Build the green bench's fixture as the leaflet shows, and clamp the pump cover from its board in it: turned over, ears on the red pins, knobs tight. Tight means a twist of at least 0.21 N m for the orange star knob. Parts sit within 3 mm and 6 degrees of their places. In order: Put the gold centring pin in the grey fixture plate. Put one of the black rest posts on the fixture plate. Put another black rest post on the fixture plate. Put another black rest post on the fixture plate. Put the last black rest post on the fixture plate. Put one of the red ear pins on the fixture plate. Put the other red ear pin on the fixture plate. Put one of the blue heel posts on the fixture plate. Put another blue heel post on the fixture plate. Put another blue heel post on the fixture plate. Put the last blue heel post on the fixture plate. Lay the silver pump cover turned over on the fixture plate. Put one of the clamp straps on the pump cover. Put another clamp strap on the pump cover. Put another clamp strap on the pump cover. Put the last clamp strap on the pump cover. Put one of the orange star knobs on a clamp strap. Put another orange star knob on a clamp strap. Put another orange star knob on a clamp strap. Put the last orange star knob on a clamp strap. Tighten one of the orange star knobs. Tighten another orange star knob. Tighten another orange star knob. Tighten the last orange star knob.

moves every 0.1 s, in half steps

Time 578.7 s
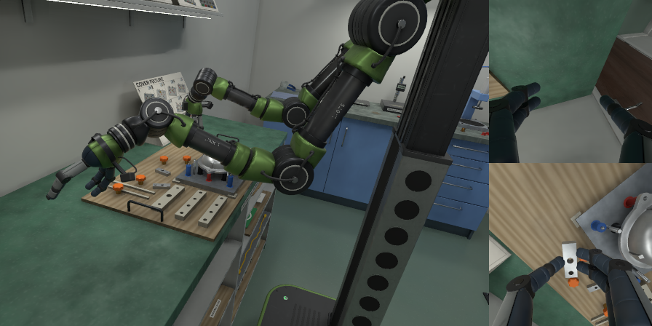C524 R460605539499600500563501423016t500483645i512516646m488515647e556568529 L418591395443581490467466412089t500553645i512447646m488447646e539577422

R540500346498524499500
R539500348501522498500
R536502357501522498500
R534504370498520499500
R527512398498516499500
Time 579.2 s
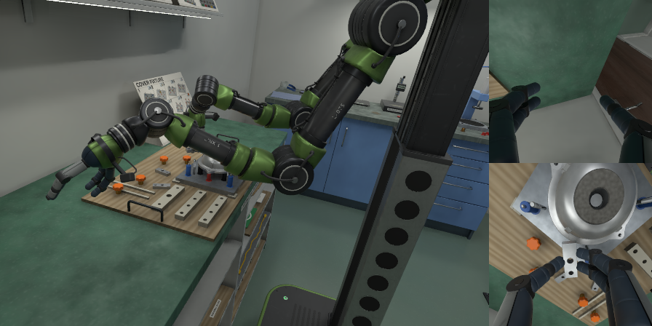C524 R467606508500600501550501413016t500483645i512516646m488515647e558568516 L418591395443581490467466412089t500553645i512447646m488447646e539577422

R522516428498510499500
R513514459500506500500
hold
hold
R502498501498500499500
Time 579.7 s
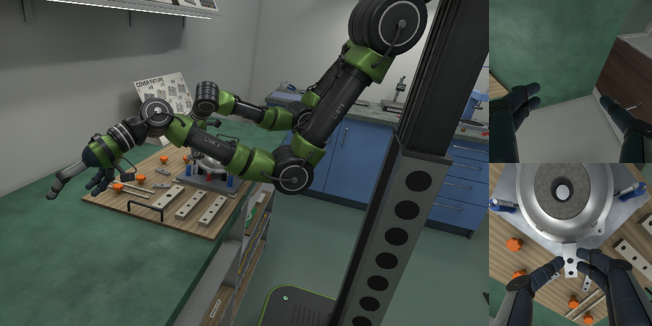C524 R469609501500600501546501411016t500483645i512516646m488515647e558568513 L418591395443581490467466412089t500553645i512447646m488447646e539577422

hold
hold
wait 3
R503498504
hold
R503498504
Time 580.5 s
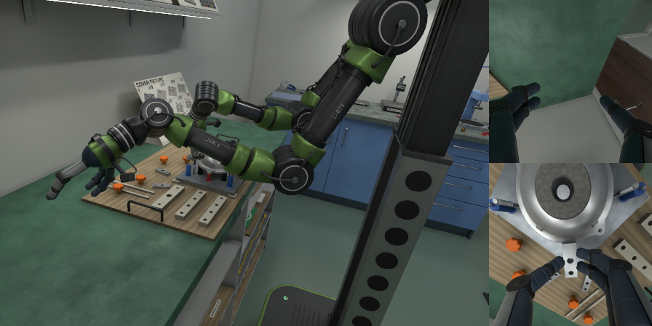C524 R469609501500600500546500411016t500483645i512516646m488515647e558568513 L418591395443581490467466412089t500553645i512447646m488447646e539577422

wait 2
R501498503499498502500
R499500502496496503500
R498504503496494503500
R501508503i500496499m500492497
R501510503
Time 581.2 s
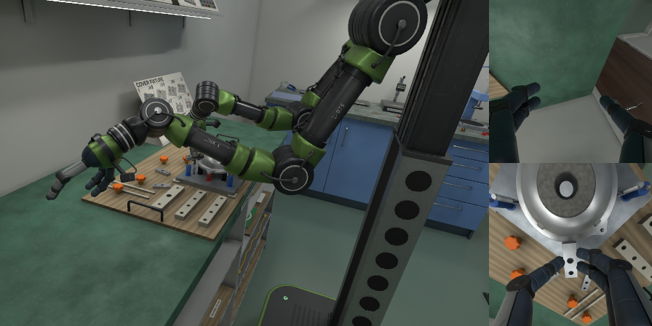C524 R468609501499600499549499413016t500483645i512516646m488515647e558568513 L418591395443581490467466412089t500553645i512447646m488447646e539577422

R502512501
R504514500
R502498501
R503496502
hold
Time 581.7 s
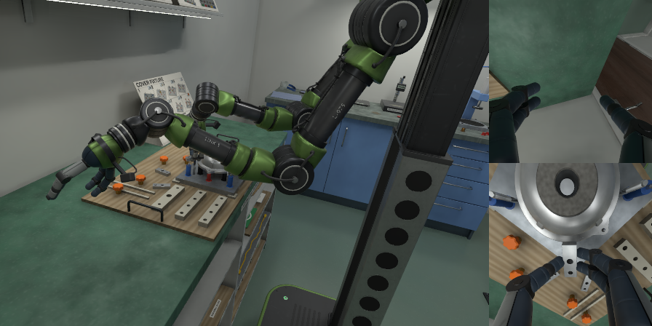C524 R468610501499600498549499413016t500483645i512517646m488515646e558568513 L418591395442581490467466412089t500553645i512447646m488447646e539577422

hold
hold
hold
hold
R504500500
R504504500
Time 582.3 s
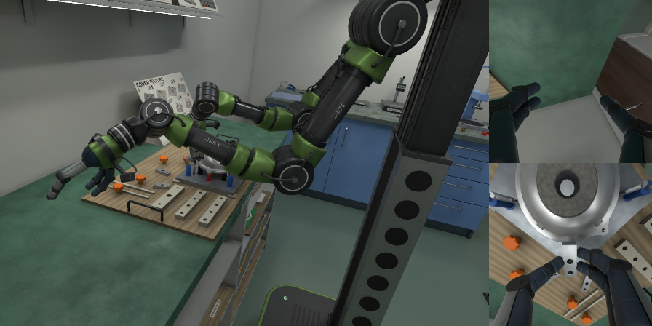C524 R468610501499600499549499413016t500483645i512517647m488515646e559568513 L418591395443581490467466412089t500553645i512447646m488447646e539577422

R504506500
R503508502
hold
R503506502
R503504502
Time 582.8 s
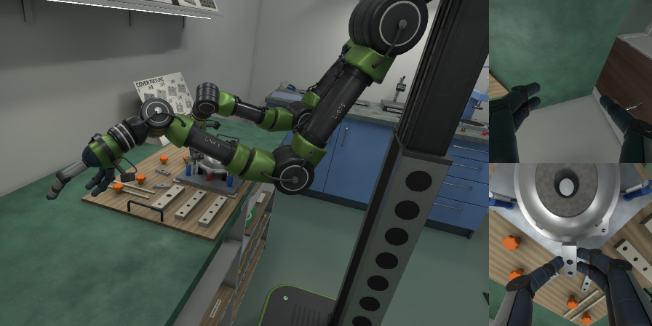C524 R468610501499600498549499413016t500483645i512516646m488514646e559568513 L418591395442581490467466412089t500553645i512447646m488447646e539577422

R503502502
R503502504
R503500504
R506498501
R508500502
R504500500
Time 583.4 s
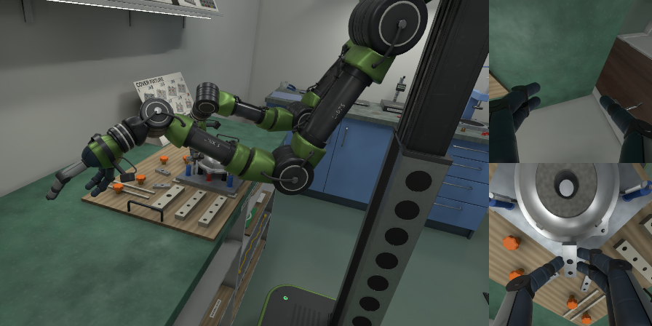C524 R468610501499600498549499413016t500483645i512517647m488515646e559568513 L418591395443581490467466412089t500553645i512447646m488447646e539577422

R503498499
R501500498
R503502499
R503502502
R502502501
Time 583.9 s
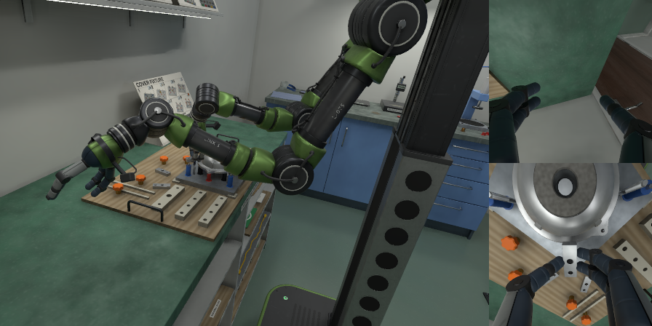C524 R468611501499600499549499413016t500483645i512517647m488515646e559568513 L418591395443581490467466412089t500553645i512447646m488447646e539577422

R502504501
R502506501
R502508501
R502508501
R502508501i500494498m500494498
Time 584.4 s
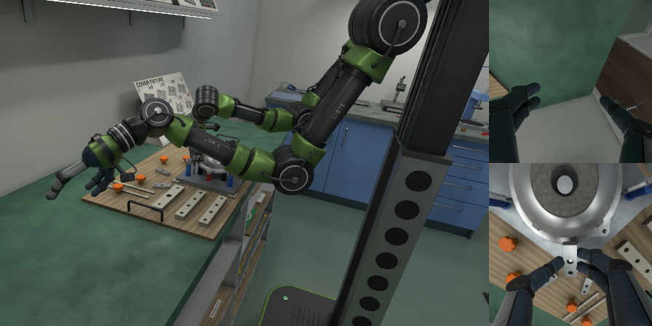C524 R468613501499600499549499413016t500483645i512517647m488515646e559568513 L418591395443581490467466412089t500553645i512447646m488447646e539577422

R502506501
R503508502
R503508502
R503508502
R502506501
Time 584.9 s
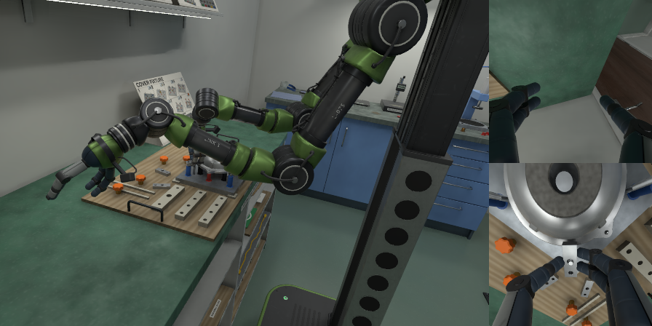C524 R468615501499600499549499413016t500483645i512517647m488515646e559568513 L418591395443581490467466412089t500553645i512447646m488447646e539577422

R502506501
R502508501
R503508502
R503508502
R503508502
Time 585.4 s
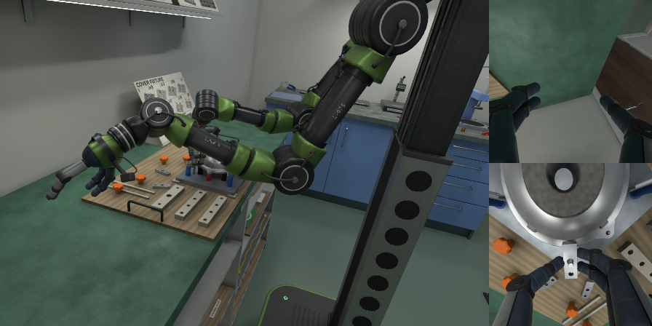C524 R468616501499600499549499413016t500483645i512517646m488515646e559568513 L418591395442581490467466412089t500553645i512447646m488447646e539577422

R502508501
hold
hold
R503504502
hold
R502498501
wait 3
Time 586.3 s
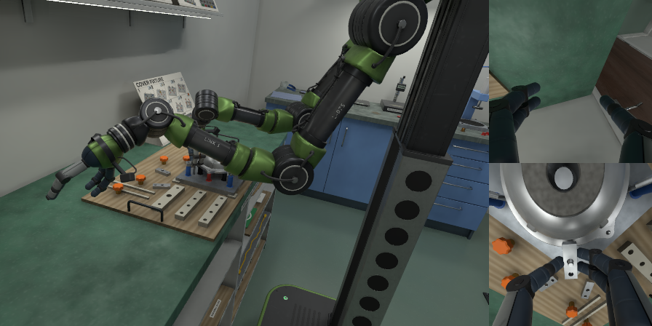C524 R468616501499600499549499413016t500483645i512516646m488515646e559568513 L418591395443581490467466412089t500553645i512447646m488447646e539577422

hold
R502500501t500505499i500496499m500495498
Rt500501500i500499500m500498500
Rt500499500i500501500m500501500
Rt500498500i500502500m500502500
Rt500498500i500503500m500503500
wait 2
Rt500499500m500502500
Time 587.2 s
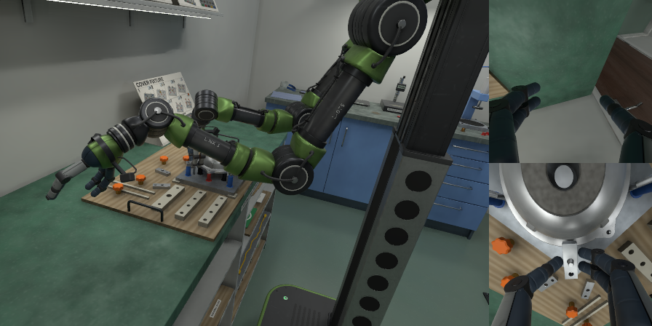C524 R468616500499600499549499413023t500480645i512520647m488519647e559568513 L418591395443581490467466412089t500553645i512447646m488447646e539577422

Rt500499500
Rt500499500
R503494502t500499500m500501500 L503498506t500494500i500506500m500506500
R503476502 L507494524500500496500t500487500i500513500m500513500
R503452504 L511492550502500492500t500487500i500513500m500513500
R506418510499502502500 L518490586502500488500t500487500i500513500m500513500
R509400528498506503500 L524492617503502483500t500488500i500512500m500512500
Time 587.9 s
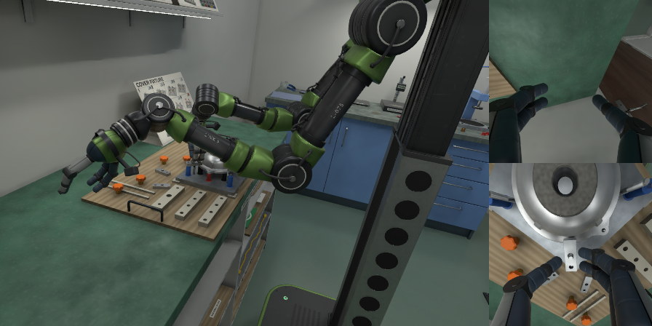C524 R468611501499600499549499413024t500479645i512520647m488520647e559568513 L419591400445583490467467412066t500542645i512459646m488458646e538576424

R522408567497514505500 L529494637503502479500t500488500i500512500m500512500
R532434607495522509500 L530494647505502475500t500488500i500512500m500512500
R541464635494530510500 L531496650503502474500t500498500i500501500m500501500
R544482646493532512500 L530496652505502475500t500495499i500504500m500504500
R545494649493532512500 L532498653505502475500t500500501i500501500m500501500
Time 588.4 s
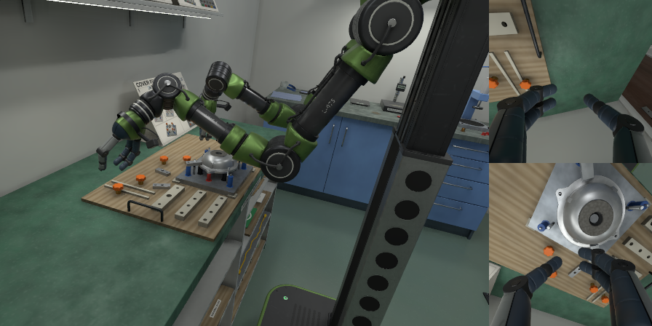C524 R474596522491600495534498406025t500479645i512520647m488520647e564572522 L425590433460592493460476411040t500528645i512471646m488471646e534574434

R546498647493532512500 L531496650505502475500t500496500i500503500m500503500
R546500647493532512500 L531496650505502475500t500498500i500503500m500503500
R546500647493532512500 L531498650505502475500t500497499i500502500m500502500
R543500648494532510500 L531498650505502475500t500494498i500504499m500504499
R543498648496532511500 L531498650505502475500t500499500i500501500m500500501
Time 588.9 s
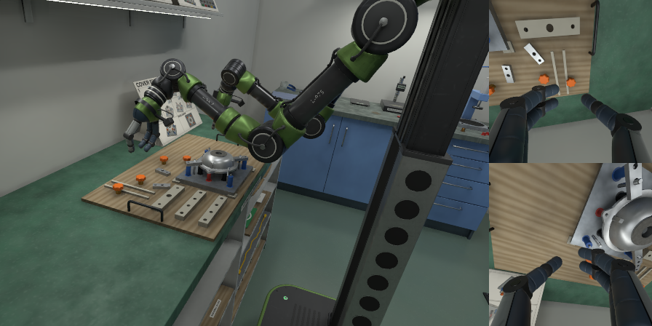C524 R483596554481598493511495401025t500479645i512520647m488520647e574577533 L432590465477597496456486411032t500524645i512475646m488475646e526567447

R544498646495534513500 L530500647505502475500t500497500i500503500m500502500
R544500646495534513500 L527508644505502475500t500503501i500500501m500500501
R544498646495534513500 L527526632504500477500
R544498646493532512500 L524546617505500480500
R545498644493532512500 L519572589504500484500
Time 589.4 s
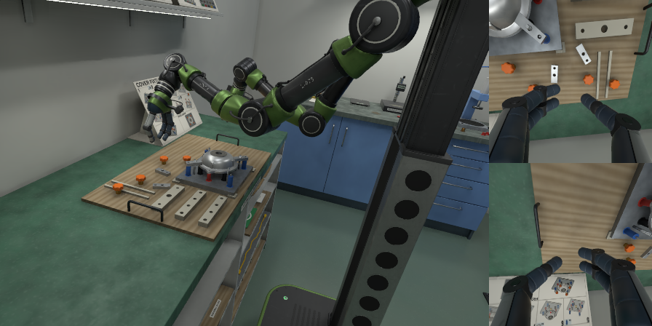C524 R492596586470595494487490401025t500479645i512520647m488520647e578578542 L438594496495600498454496411031t500524645i512476647m488476647e519555463

R544498643495532513500 L513590562503502490500
R542498638496532511500 L510602535503502495500
R540500625496528511500 L506602517
R531498600497522510500 L504588505503500499500
R523500570499516506500 L503568499
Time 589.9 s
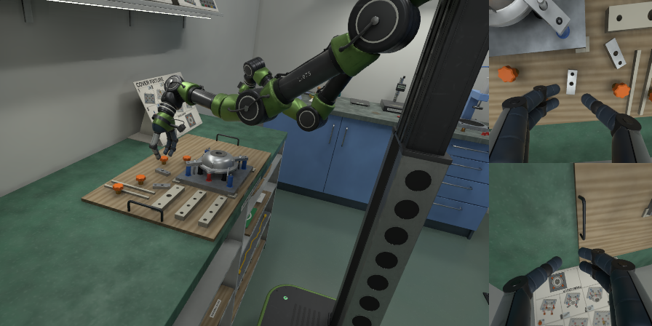C524 R500596615461592497467483407025t500479645i512520647m488520647e579576552 L440615505500600499453499412032t500525645i512476647m488476647e517550468

R514498537 L502538497
hold
R503496499500502500500
R502498497 L502498497
hold
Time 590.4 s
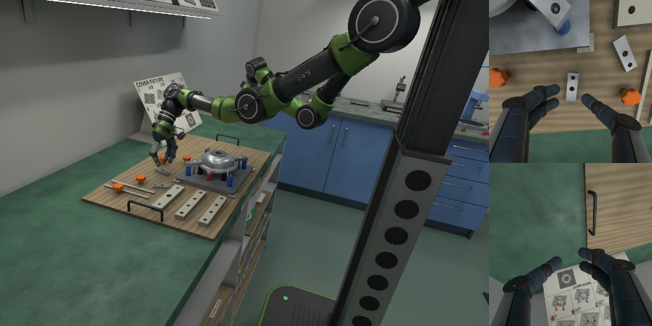C524 R501596620460592498464482409025t500479645i512520647m488520647e578575554 L440620505500600500453500412032t500525645i512476647m488476647e516550468

hold
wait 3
R501496494 L501498494
R499496493
L501498494
R500498496
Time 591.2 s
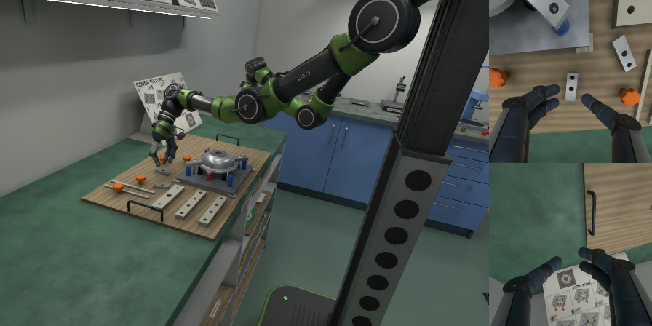C524 R501596620460592498464482409025t500479645i512520647m488520647e578575554 L440620505500600500453500412032t500525645i512476647m488476647e516550468

hold
hold
L502518497
L503536495t500497500i500505500m500505500
L501550494t500491500
L501548494t500496500i500505500m500505500
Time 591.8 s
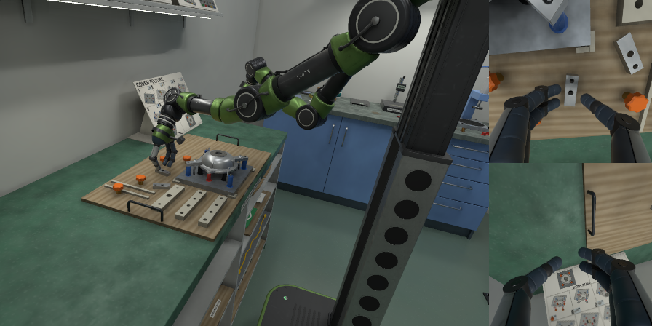C524 R501596620460592498464482409025t500479645i512520647m488520647e578575554 L440625504500600500453500412026t500522645i512479647m488479647e515548469

L501532494t500496500i500506500m500506500
L502516497t500496500i500505500m500505500
Lt500497499i500502499m500502499
L503502495t500495498i500504498m500503498
Lt500492497i500506498m500505498
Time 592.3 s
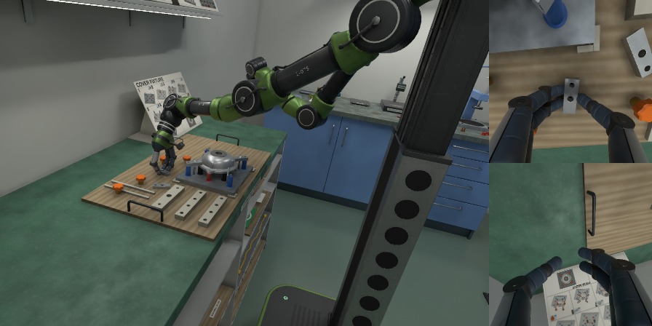C524 R502596620460591498464482409025t500479645i512520647m488520647e578575554 L440629504500600500453500412018t500518645i512483647m488483647e513545470

L503500495i500506498
L503490495t500494498i500507498
L503480495m500506498
L502472497
L504470497t500494498
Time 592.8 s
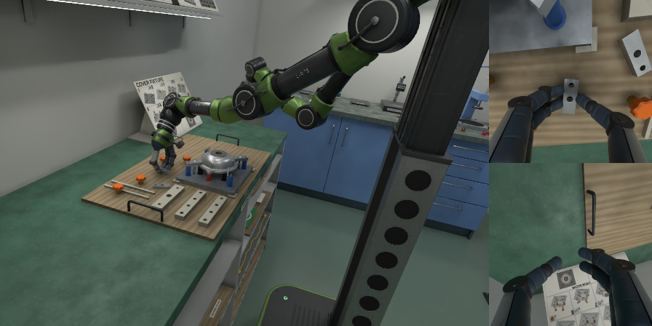C524 R501596620460592498464482409025t500479645i512520647m488520647e578575554 L439628504500600500453500412016t500516644i512483646m488483646e515548469

L504476497
hold
hold
hold
R502496497 L502496497
R502486497e497488501 L502486497e494482503
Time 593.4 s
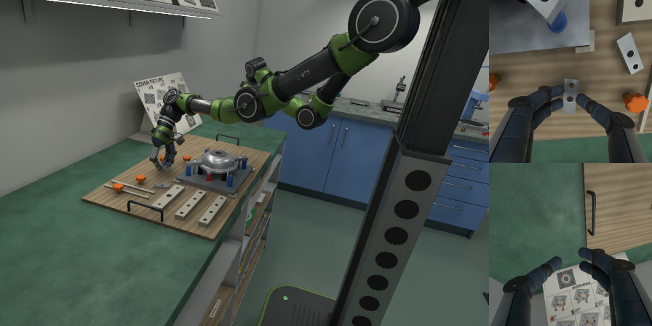C524 R501596620460592498464482409025t500479645i512520647m488520647e578575554 L439625504500600500453500412016t500516644i512483646m488483646e515549468

R502470497e497472501 L504470497e494466503
R502454497e497456501 L504454497e494448503
R502448497e497448501 L504446497e494440503
R502452497e497450501 L505450496e494444503
R501466498e497466501 L503466495e494458503
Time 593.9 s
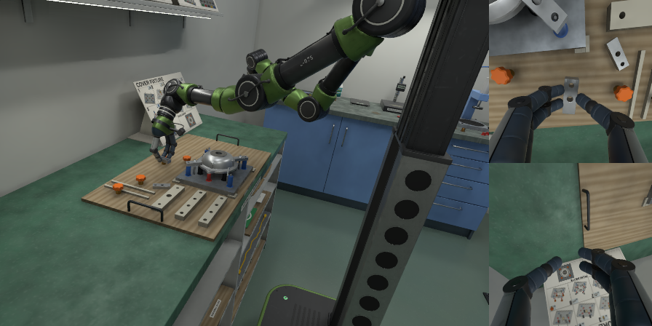C524 R501587620460592498464482409025t500479645i512520647m488520647e579567554 L440615504500600500453500412016t500516644i512483646m488483646e516541468

hold
hold
L501496498
hold
hold
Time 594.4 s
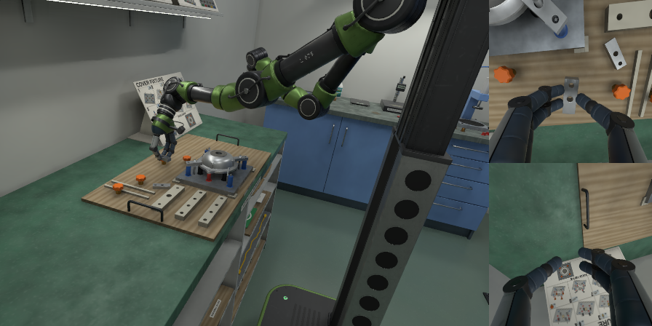C524 R501586620460592498464482409025t500479645i512520647m488520647e578565554 L440615504500600500453500412016t500516644i512483646m488483646e516539468

L504494497
L507476495
R502498497 L517458494500504500500
L543442489500512500500
L572440483501520498500
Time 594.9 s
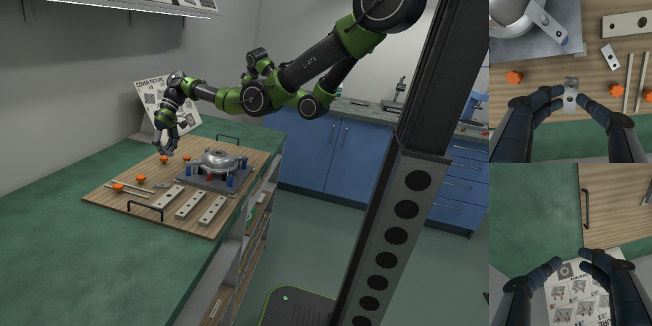C524 R501586620460592498464482409025t500479645i512520647m488520647e579565554 L443608503500600500450500414016t500516644i512483646m488483646e519544466

L604450473501528498500
L626464467500536500500
L643482465500540500500
L648492464498542499500
L648498466499542497500
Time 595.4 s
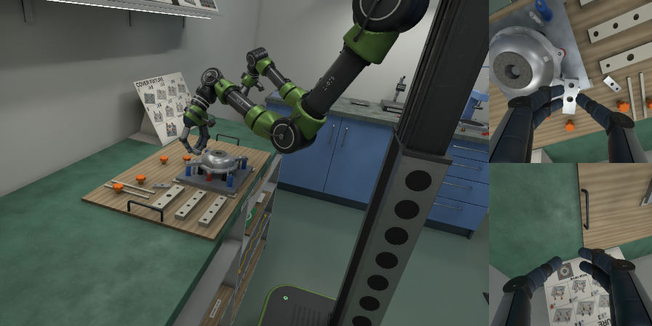C524 R501586620460592498464482409025t500479645i512520647m488520647e578565554 L471602497500600500429500430016t500516644i512483646m488483646e543563453

L643502465498542499500
L634508469500538500500
L624516471500536500500
L598526477501528498500
L569534483499520497500
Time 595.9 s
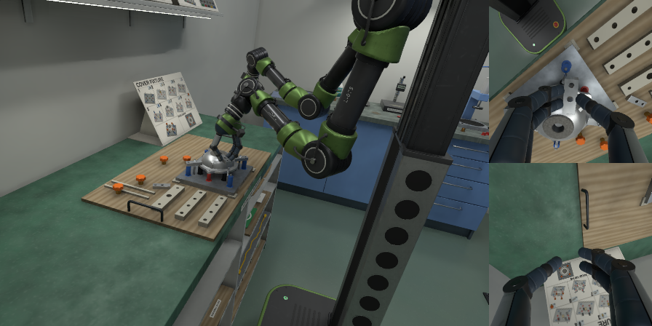C524 R501586620460592498464482409025t500479645i512520647m488520647e578565554 L497605491499600501413500451016t500516644i512483646m488483646e564572436

L538528489
hold
hold
L501500498
hold
hold
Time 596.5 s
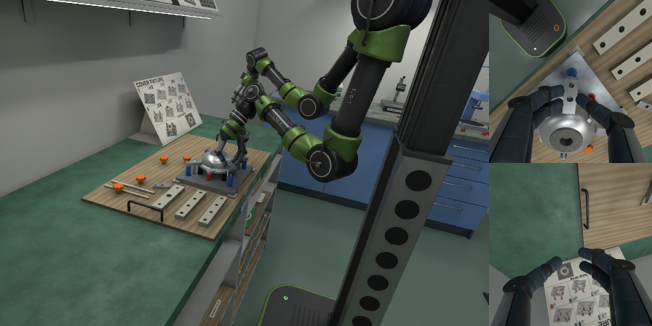C524 R501586620460592498464482409025t500479645i512520647m488520647e578565554 L500608491500600500411500453016t500516644i512483646m488483646e567572432

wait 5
L501500498
hold
hold
L501498498
hold
hold
hold
L501500498503502502500
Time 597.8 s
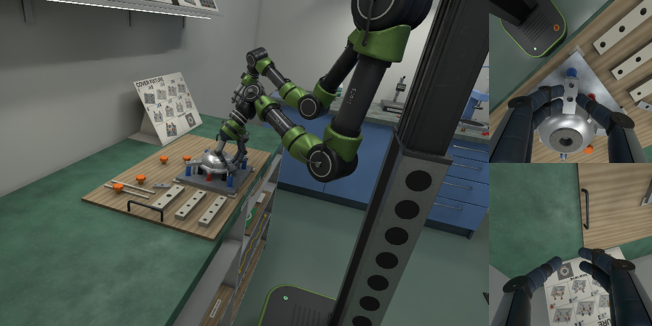C524 R501586620460592498464482409025t500479645i512520647m488520647e578565554 L500608491500600500412500453016t500516644i512483646m488483646e567572433

L499504497
L500506496
L500508496
L502510497
L501512498
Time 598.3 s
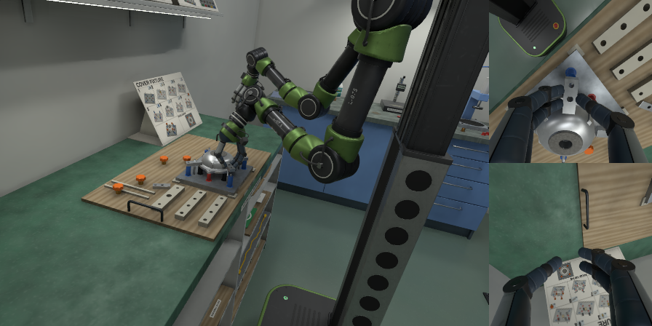C524 R501586620460592498464482409025t500479645i512520647m488520647e578565554 L500610491500600501411500454016t500516644i512483646m488483646e568572432

L501512498
L501510498
L501510498
L503510499
L503512499
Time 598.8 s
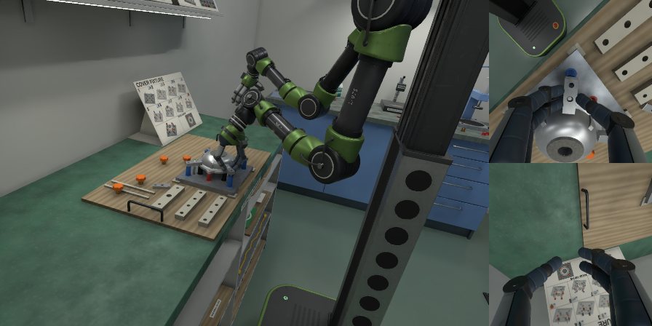C524 R501586620460592498464482409025t500479645i512520647m488520647e578565554 L500613491500600501411500454016t500516644i512483646m488483646e568573431

L502512497
L502510497
L501508498
L501504498
L501502498
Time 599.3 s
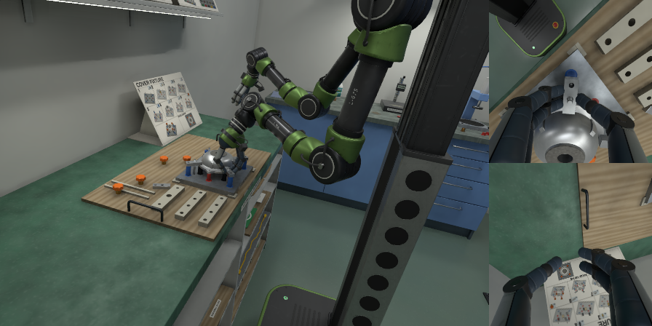C524 R501586620460592498464482409025t500479645i512520647m488520647e578565554 L500615491500600501411500454016t500516644i512483646m488483646e568573431

hold
hold
Lt500496499i500504499m500504499
Lt500499500i500501500m500501500
Lt500501500i500499500m500499500
Lt500502500i500498500m500498500
Li500498500
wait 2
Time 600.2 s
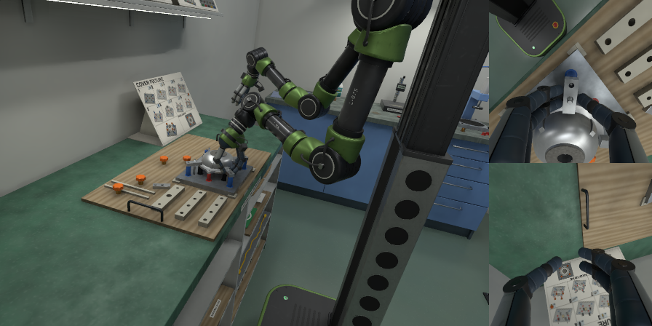C524 R501586620460592498464482409025t500479645i512520647m488520647e578565554 L500615491500600501411500454021t500519645i512481646m488481646e568573431

Lt500501500m500499500
L502492497501500503500t500502500i500499500
L502472497508500507500
L500456496517494510500t500502500m500499500
L492454493531478510500
L484466489543460508500t500505500i500496500m500496500
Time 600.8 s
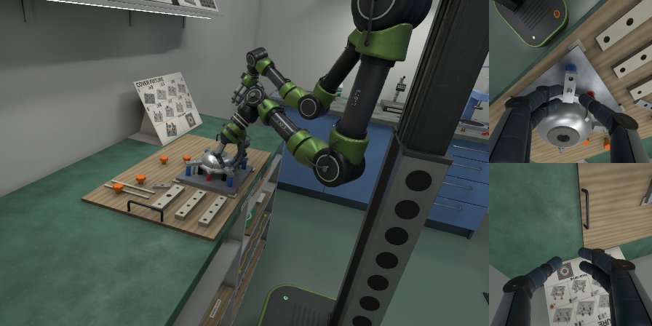C524 R501586620460592498464482409025t500479645i512520647m488520647e578565554 L499609491494599513414501448024t500521645i512480646m488480646e570573428

L474478485552444506500
L470488483555436503500
L469494485556434502500
L469496485555432501500
L469498485553432500500
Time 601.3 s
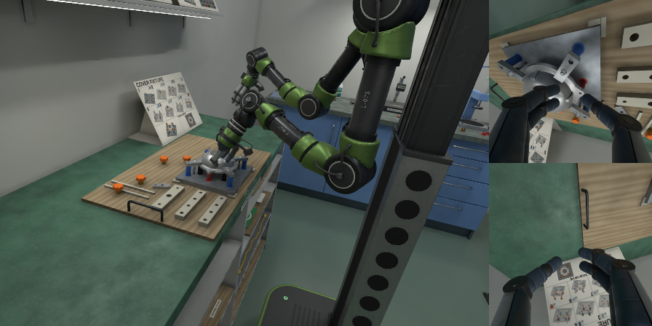C524 R501586620460592498464482409025t500479645i512520647m488520647e578565554 L492606489478587545447528420032t500525645i512476646m488476646e576573422

L468498487552432497500
L468500487551430494500
L468498487551430494500
L467500489551430492500
L467500489551430492500
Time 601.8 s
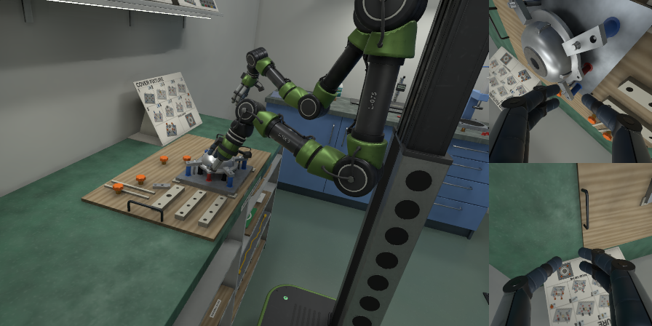C524 R501586620460592498464482409025t500479645i512520647m488520647e578565554 L484606487454568557492560421032t500525645i512476646m488476646e580572419

L467500489550430489500
L466500490548430488500
L466500490549430486500
L466500490547428485500
L466500490546428482500
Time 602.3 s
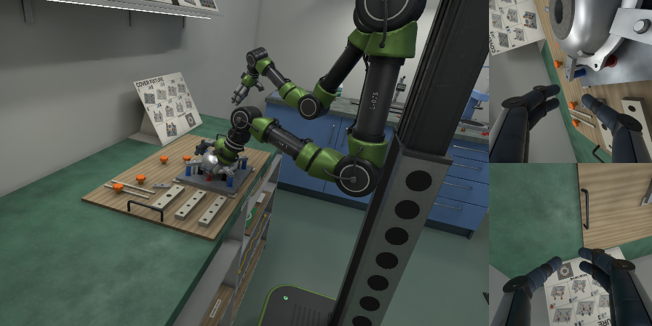C524 R501586620460592498464482409025t500479645i512520647m488520647e578565554 L476606485431554548533583454032t500525645i512476646m488476646e581572419

L465498492546430482500
L465498492546430480500
L465500492547430478500
L465498492545430477500
L465498492546430475500
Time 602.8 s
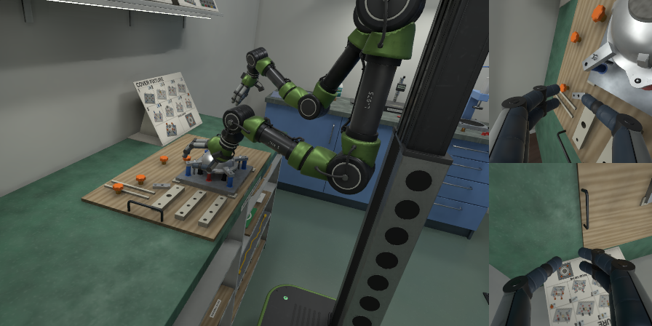C524 R501586620460592498464482409025t500479645i512520647m488520647e578565554 L468606483419553526557582508032t500525645i512476646m488476646e577573422

L465498492544430474500
L465498492545432473500
L464500491544432470500
L464500491544432467500
L463502493542432466500
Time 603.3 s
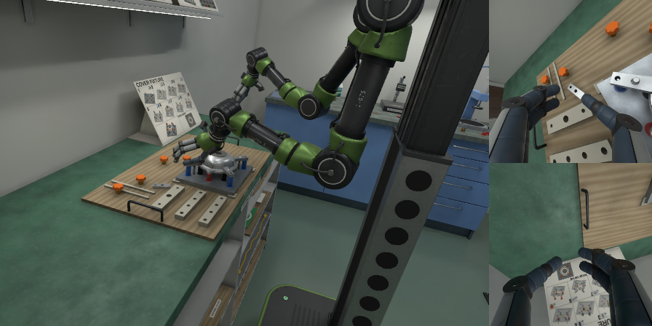C524 R501586620460592498464482409025t500479645i512520647m488520647e578565554 L460606481425566504554557562032t500525645i512476646m488476646e569573427

L463502493541434463500
L465504492539434462500
L465506489539434460500
L466510490538436457500
L464512491537436454500
